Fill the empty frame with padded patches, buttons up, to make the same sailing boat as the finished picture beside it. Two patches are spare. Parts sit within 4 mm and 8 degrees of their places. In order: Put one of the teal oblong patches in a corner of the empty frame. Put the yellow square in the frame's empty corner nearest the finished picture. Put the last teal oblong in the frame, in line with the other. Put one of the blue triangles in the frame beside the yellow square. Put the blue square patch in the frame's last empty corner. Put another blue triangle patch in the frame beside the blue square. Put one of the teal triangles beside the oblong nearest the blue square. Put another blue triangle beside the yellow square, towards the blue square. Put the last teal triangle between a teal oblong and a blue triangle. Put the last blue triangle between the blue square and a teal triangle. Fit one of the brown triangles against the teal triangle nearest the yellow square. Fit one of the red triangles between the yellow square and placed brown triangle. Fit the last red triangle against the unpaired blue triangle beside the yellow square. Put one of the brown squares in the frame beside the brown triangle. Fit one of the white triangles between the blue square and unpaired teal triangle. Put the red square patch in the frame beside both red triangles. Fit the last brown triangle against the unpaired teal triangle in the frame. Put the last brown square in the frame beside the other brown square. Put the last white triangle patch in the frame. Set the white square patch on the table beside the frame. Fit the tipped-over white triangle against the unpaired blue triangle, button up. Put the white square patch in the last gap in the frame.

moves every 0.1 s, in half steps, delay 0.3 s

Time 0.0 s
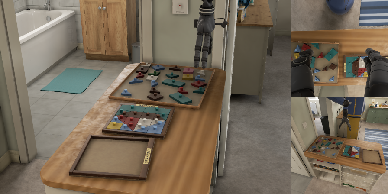C525 R561632637500600500467500406152t500408677i515590678m485590678e617510723

R502498496
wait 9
B502502501
B507508503
B514517506
B522525509
B528532512
B533538515
B537544517
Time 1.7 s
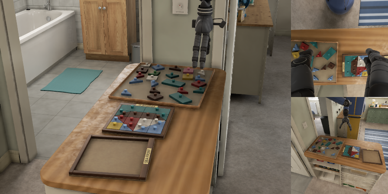C525 R555631632500600500468500405152t500408677i515590678m485590678e606511716

B540548519
B542550519
B543550520
B543550520
B541548519
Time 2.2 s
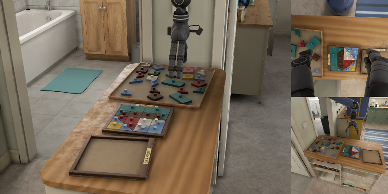C525 R526632605500600500474500403152t500408677i515590678m485590678e572510691

B538544517
B533539515
B528533513
B522526510
B516520508
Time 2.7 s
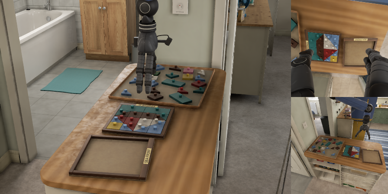C525 R496632573501600500481500402152t500408677i515590678m485590678e538510664

B508513506
hold
hold
hold
hold
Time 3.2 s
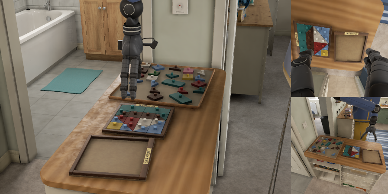C525 R487631560500600500484500401152t500408677i515590678m485590678e524511649

hold
R494504498
hold
hold
hold
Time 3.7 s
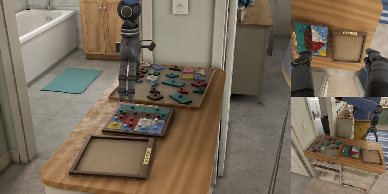C525 R487631560500600500484500401152t500408677i515590678m485590678e524511650

hold
R500504504t500508500i500492500m500492500
R504508508t500512500i500488500m500488500
R511514524t500511500i500489500m500489500
R518518543t500509499i500490499m500490499
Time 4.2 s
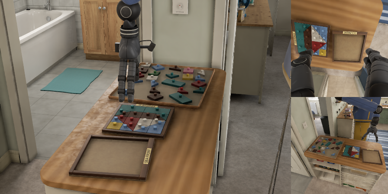C525 R486631560500600500484500401152t500409677i515590678m485590678e524511650

R529526565t500506500i500489500m500489500
R538532582t500506500i500489500m500489500e553510608
R544534590t500506500i500488500m500488500e561510613
R544534592t500507500i500489500m500489500e567514615
R544538594t500508500i500489500m500489500e571518613
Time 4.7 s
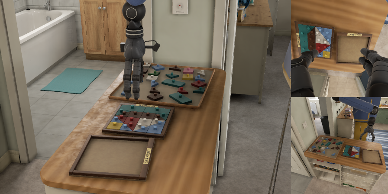C525 R492635572500600500484500401123t500425677i515570678m485570678e530514665

R544538594t500508500i500488500m500488500
R546536594t500509500i500488500m500488500
R546536594t500509499i500488494m500488494
R546538596t500509499i500488488m500488488e595522606
R546538596t500509500i500487483m500487483e600522600
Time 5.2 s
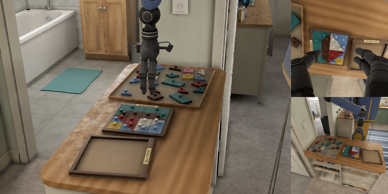C525 R506644598500600500484500401094t500436677i515553678m485553678e545519688

R546536594t500510499i500489488m500489488e606526599
R546536594t500512491i500490494m500490494e614530599
R546536594t500512486i500491498m500491498e620532595
R546536594t500512484i500489499m500489499e626534592
R546538594t500510490i500494499m500494499e632536586
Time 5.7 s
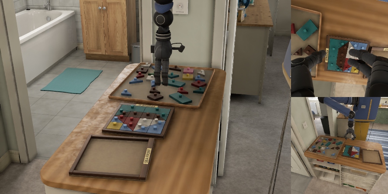C525 R519654625500600500484500401058t500451676i515532661m485532661e566525710

R544538592t500508496i500495500m500495500e633538578
R540540584t500506499e625540568
R535540574t500505500
R526540557t500506500i500499500m500499500e602548546
R518536541t500506500e588550538
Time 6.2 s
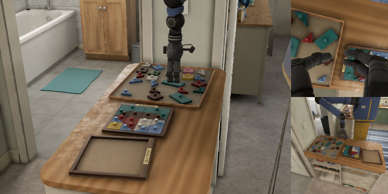C525 R533663651500600500484500401030t500469658i515521660m485521660e591533726

R509532524t500505500e567540527
R502528510t500501500i500498500m500498500
R498520500t500503498i500496498m500496498
R496510498t500501500i500499500m500499500
R498506498t500502501i500501501m500501501
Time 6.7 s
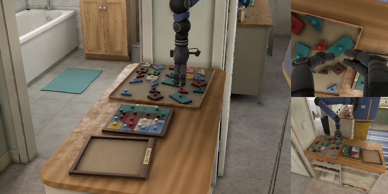C525 R539673663501600500484500401020t500477658i515520660m485520660e602542732

R498504498i500502501m500502501
hold
hold
hold
hold
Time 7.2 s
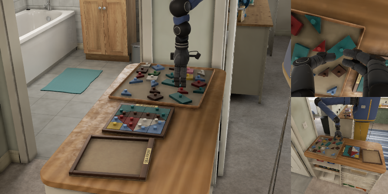C525 R539675664500600500484500401017t500479659i515519660m485519660e602542732

R494504496
hold
R494504496
hold
hold
R498502498
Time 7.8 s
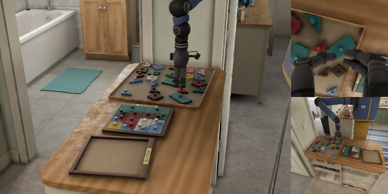C525 R539675663500600500484500401017t500479659i515519660m485519660e601542731

R498508498
R500514496
R500522496
R500528496
R498524498
R498516498
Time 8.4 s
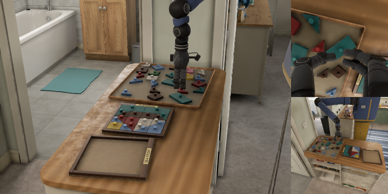C525 R539677663500600500484500401017t500479659i515519660m485519660e600544731

hold
hold
R498502496
hold
hold
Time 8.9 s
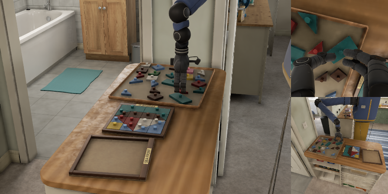C525 R539681663500600500484500401017t500479659i515519660m485519660e600545731

hold
R496512498500498500500
R496522496
R498532496
R498536498
R496530500
R496520500
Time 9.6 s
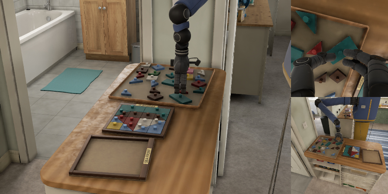C525 R539684662500600500485500401017t500479659i515519660m485519660e598547730

R498512498e547526518
hold
hold
hold
hold
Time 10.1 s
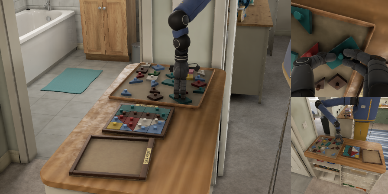C525 R539689663500600500485500401017t500479659i515519660m485519660e599552731

hold
R498504498
R498506498
hold
hold
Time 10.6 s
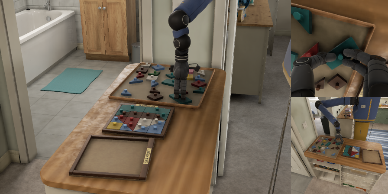C525 R539689662500600500485500401017t500479659i515519660m485519660e599552731

hold
R496506498t500499500
R498508498
Rt500499500
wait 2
R498504498t500505500i500496500m500495500
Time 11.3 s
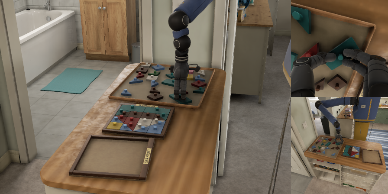C525 R539690662500600500485500401017t500479658i515519660m485519660e599552731

R498502498
Ri500496500
Rt500503500i500496500m500495500
Rt500503500i500496500
Rt500503500i500496500m500495500
Rt500499500i500496500m500501500
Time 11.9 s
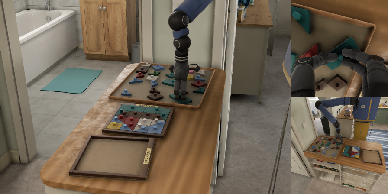C525 R539690662500600500485500401007t500484658i515514660m485514660e599552731

Rt500498500i500496500
Rt500500499i500501500m500499500
Rt500503499i500500499m500497499
R496498498
R498490498t500502500
R496478496
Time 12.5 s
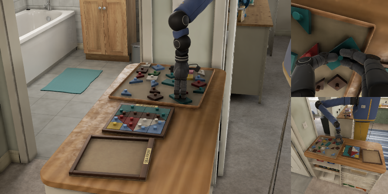C525 R539690662500600500485500401004t500485658i515510660m485512660e599552731

R496468494
R491466484500502500500
R483470465500506500500
R475478441500510498500e478492491
R464488418500514498500e449494478
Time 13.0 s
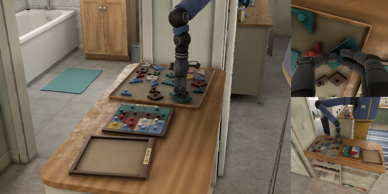C525 R539684662500600500485500401003t500486658i515510659m485512660e600550731

R452494400500518498500e431502467
R449498388500520498500t500502499e422504457
R449502384500520500500i500499500e418510450
R449504382500520500500
R449502382498520500500m500497499e428510445
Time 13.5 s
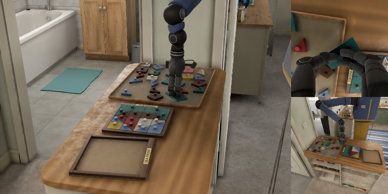C525 R530679642500600500472500404003t500486658i515510659m485512660e575548719

R447502382498520500500e431506441
R447502384500520500500e435512437
R449502382500522500500
R449504382498522500500e445514434
R447504384498520502500e449510432
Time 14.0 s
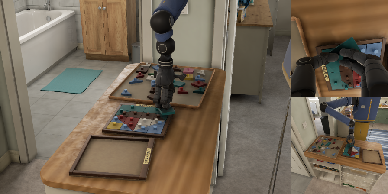C525 R516679610501600500454501411002t500486658i515510659m485511660e546550695

R447502386500520502500e451508428
R449504386500520500500e455516426
R451506390498520500500e463514432
R454508398498518502500
R462508416500514502500
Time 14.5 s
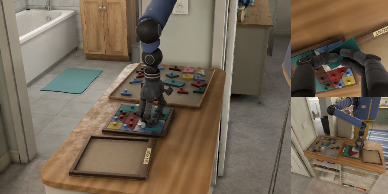C525 R503679578501600501437501422002t500486658i515510659m485511660e526554667

R471512437500510502500
R482514461500508500500
R489514479
R492512492
R496510496498500502500
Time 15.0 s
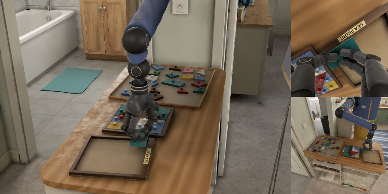C525 R493681555501600500427501432002t500486658i515510659m485511660e518559648

hold
hold
hold
hold
hold
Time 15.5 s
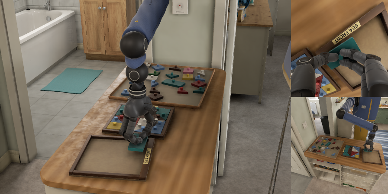C525 R492682553500600500426500433002t500486658i515510659m485511660e518560647

R498504500
hold
R498506500
hold
hold
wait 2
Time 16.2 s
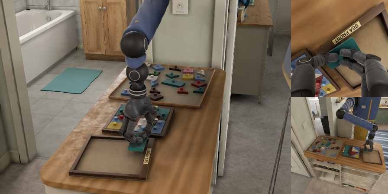C525 R492682554500600500426500433002t500486658i515510659m485511660e518560648

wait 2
R498504502502496500500
R500508506502494500500
R500514504500494500500
R498518502
R498520500
R498522500e509502522
R498520498
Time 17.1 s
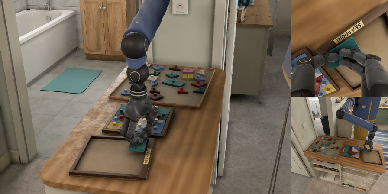C525 R493684555500600500429500430002t500486658i515510659m485511660e518561648

R498516498
R500514500
R500510502
R500508500
R498508500
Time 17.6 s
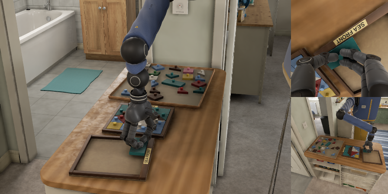C525 R493688555500600500429500430002t500486658i515510659m485511660e518563648

R498506498
hold
hold
hold
R498506498t500501499i500500499m500499499
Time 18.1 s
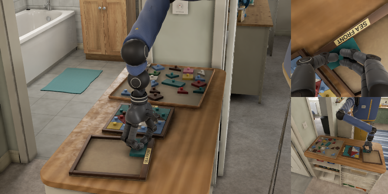C525 R493689555500600500429500430002t500486658i515510659m485511660e518563648

R498510498t500497500i500505501m500504500
Rt500492501i500510501m500509500
R498504498t500491502i500511501m500509501
R498496500t500492502i500509501m500509501
R498488500t500494501i500504500m500504500
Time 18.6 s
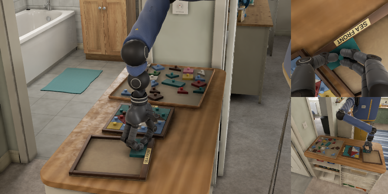C525 R493690555500600500429500430008t500483658i515514660m485514659e518564648

R498478502t500498499
R500472506t500501499
R505474522
R512480545e527476569
R521486573e542472598
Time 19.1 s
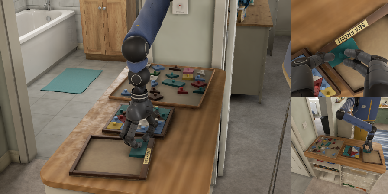C525 R493685556500600500429500430024t500476659i515522660m485522660e519561650

R530492595500498498500
R537498614500496498500
R541502622e580486634
R543504624e590484634
R541504624500498498500e600488632
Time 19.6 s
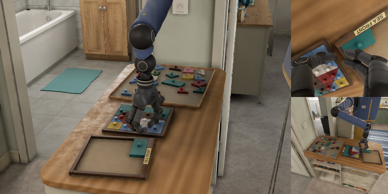C525 R501680578500600500430500429022t500477659i515522660m485522660e528556671

R541504624502496498500e608488631
R543504624e615492623
R541504624502498500500e625488622
R541504624500498500500e633488614
R541502624500498498500
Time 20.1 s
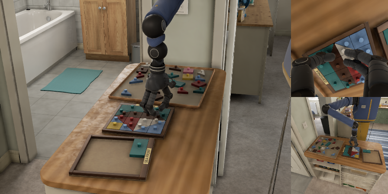C525 R513680613500600500431500427022t500477659i515522660m485522660e551552700

R541502624502498498500
R541504624502498498500e644496588
R541504624502498500500e649494583
R541502624502498500500e655500575
R541502624e653504563
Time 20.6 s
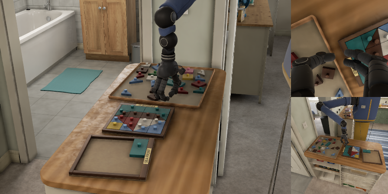C525 R525681647500600500433500426022t500477659i515522660m485522660e581550723

R543502624500498498500e652502553
R541502624500496498500e648502544
R541502626502496500500e643506534
R541502626e637508528
R541504624e627510520
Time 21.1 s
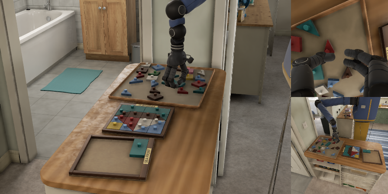C525 R538680682500600499435499424022t500477659i515522660m485522660e615549736

R539504620502498500500e616512513
R535506612
R532506599502498498500
R525508575
R516508553
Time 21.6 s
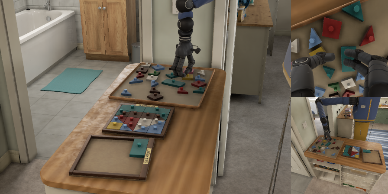C525 R549681716500600499436499423022t500477659i515522660m485522660e642551740

R507510528502500500500
R501510512
hold
R498504498
R498504496
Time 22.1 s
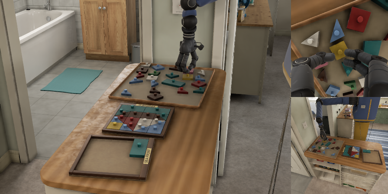C525 R554683730500600500437500422022t500477659i515522660m485522660e649552740

hold
R496502496
hold
hold
hold
hold
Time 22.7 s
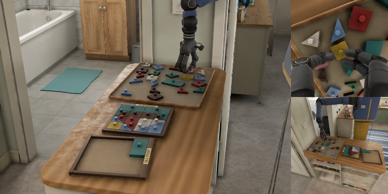C525 R554683730500600500437500422022t500477659i515522660m485522660e649552740

hold
R496500496
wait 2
R498502496
hold
Rt500504500i500496500m500496500
R500510496t500505500i500495500m500495500
R502518494i500495500m500495500
R500526494500498500500t500503500i500495500m500495500
